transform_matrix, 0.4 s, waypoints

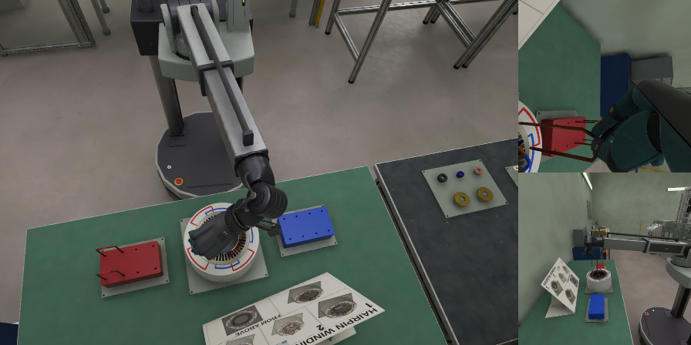R 810 -1 278, -37 -44 -82, 77 -64 0, 0, tips 16 40 121, 23 54 121, 7 52 123, -8 29 71, -16 30 61. Base. Camera 1055 54 1081, -46 12 -88, 12 99 7
matrix: 0.526 0.766 -0.370 0.810 0.625 -0.643 -0.443 -0.001 -0.577 0.001 -0.817 0.278; gripper: 0.000; thumb: 0.016 0.040 0.121; index: 0.023 0.054 0.121; middle: 0.007 0.052 0.123; ring: -0.008 0.029 0.071; little: -0.016 0.030 0.061
base: 0.000 0.000 0.000

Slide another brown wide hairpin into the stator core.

matrix: 0.525 0.764 -0.376 0.804 0.625 -0.646 -0.438 0.007 -0.577 -0.005 -0.816 0.272; thumb: 0.017 0.057 0.114; index: 0.022 0.048 0.119; middle: 0.005 0.043 0.118; ring: -0.009 0.029 0.068; little: -0.015 0.030 0.063
